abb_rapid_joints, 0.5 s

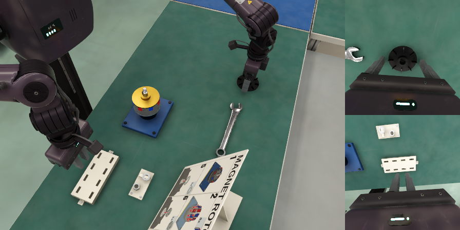R joints 135 48 -134 119 -69 20 -42, 425 -237 151, 0 0 -100, 26 -97 0, 15. L joints 96 36 -126 52 -67 23 -58, 603 395 22, 0 0 -100, -23 97 0, 98. Torso joints 732. Base. Camera 812 -339 812, -35 45 -82, 79 61 -1
T_ROB_R: MoveAbsJ [134.6,48.4,-134.3,119.2,-69.1,20.3,-41.5], vmax, fine, tool0;
T_ROB_R: g_MoveTo 15.4;
T_ROB_L: MoveAbsJ [96.2,36.4,-126.0,51.7,-66.5,23.4,-58.0], vmax, fine, tool0;
T_ROB_L: g_MoveTo 98.2;
Set_torso [732.3];
Set_base [0.0,0.0,0.0];

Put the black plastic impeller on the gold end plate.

T_ROB_L: MoveAbsJ [95.1,36.1,-125.9,51.2,-65.6,23.3,-57.9], vmax, fine, tool0;
T_ROB_L: g_MoveTo 75.2;
Set_base [0.0,-0.1,0.0];
